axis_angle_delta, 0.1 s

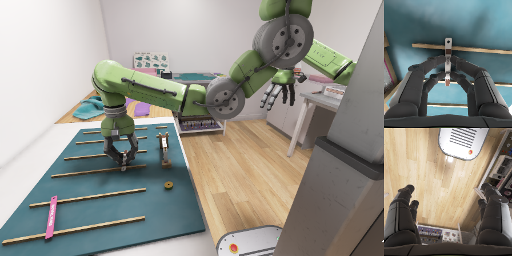R 332 -71 136, 0 0 -100, -28 96 0, 126, tips 18 -74 147, 18 74 147, -18 74 147, -18 -74 147. L 186 572 31, 0 0 -100, -7 100 0, 6, tips 18 11 147, 18 -12 147, -18 -11 147, -18 11 147. Base. Camera -317 451 370, 88 -18 -44, -19 -98 2

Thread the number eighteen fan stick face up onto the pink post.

right position: 0.0 0.0 0.0; rotation: 0.95 0.33 0.00 0.1
left position: 0.0 0.0 0.0; rotation: -0.13 0.08 -0.99 0.1; gripper: 0.0; thumb: 0.0 -0.4 0.0; index: 0.0 0.5 -0.1; middle: 0.0 0.5 -0.1; ring: 0.0 -0.5 -0.1
base: 0.0 0.0 0.0
